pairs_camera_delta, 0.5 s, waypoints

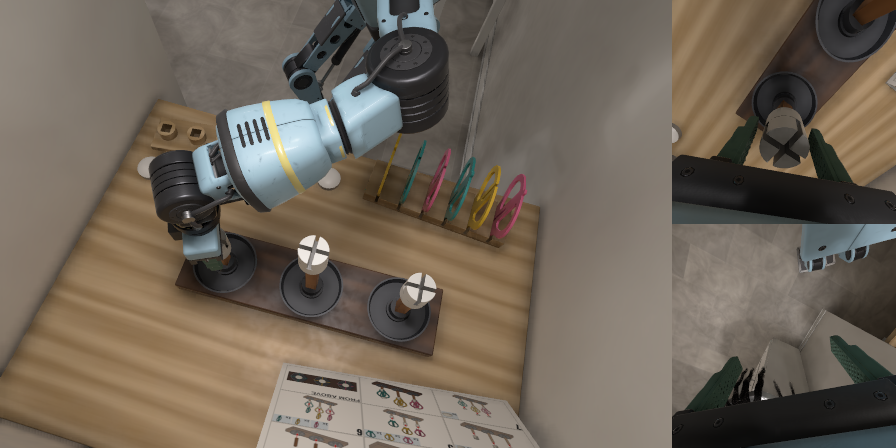R -319 -908 822, -7 38 92, 41 85 -32, 110. L -206 35 717, -7 38 92, 18 91 -37, 62. Base. Camera 834, 7 -38 -92

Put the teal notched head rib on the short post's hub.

L: position x=+18 y=-26 z=-46 rotation rx=-0.1 ry=-1.5 rz=-1.6 | base forward=+0 left=+0 turn_left=+0.0
